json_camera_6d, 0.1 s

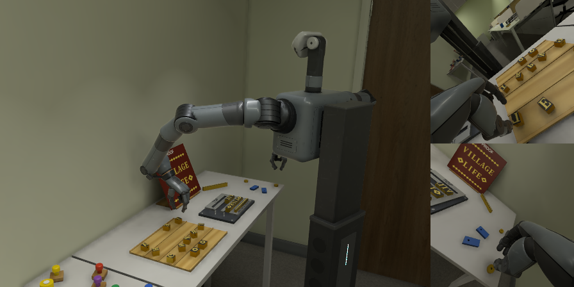R 344 130 2126, -3 96 28, -90 -15 42, 16, tips 17 31 124, 25 63 125, 6 63 125, -13 41 67. L -158 281 1713, 0 96 27, -91 -11 40, 20, tips 17 -21 123, 26 -72 125, 6 -43 75, -13 -40 66. Base. Camera 1613, 2 -96 -27
{"right": {"position": [0.344, 0.130, 2.126], "rotation": [-0.442, 0.240, -0.864, -0.896, -0.152, 0.417], "gripper": 0.016, "thumb": [0.017, 0.031, 0.124], "index": [0.025, 0.063, 0.125], "middle": [0.006, 0.063, 0.125], "ring": [-0.013, 0.041, 0.067]}, "left": {"position": [-0.158, 0.281, 1.713], "rotation": [-0.413, 0.242, -0.878, -0.911, -0.110, 0.398], "gripper": 0.020, "thumb": [0.017, -0.021, 0.123], "index": [0.026, -0.072, 0.125], "middle": [0.006, -0.043, 0.075], "ring": [-0.013, -0.040, 0.066]}, "base": [0.000, 0.000, 0.000]}

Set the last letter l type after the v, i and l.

{"right": {"position": [0.344, 0.130, 2.126], "rotation": [-0.442, 0.240, -0.864, -0.896, -0.152, 0.417], "gripper": 0.016, "thumb": [0.017, 0.031, 0.124], "index": [0.025, 0.063, 0.125], "middle": [0.006, 0.063, 0.125], "ring": [-0.013, 0.040, 0.066]}, "left": {"position": [-0.159, 0.293, 1.717], "rotation": [-0.405, 0.242, -0.882, -0.915, -0.104, 0.391], "gripper": 0.020, "thumb": [0.016, -0.020, 0.123], "index": [0.025, -0.072, 0.125], "middle": [0.006, -0.043, 0.075], "ring": [-0.013, -0.041, 0.066]}, "base": [0.000, 0.000, 0.000]}
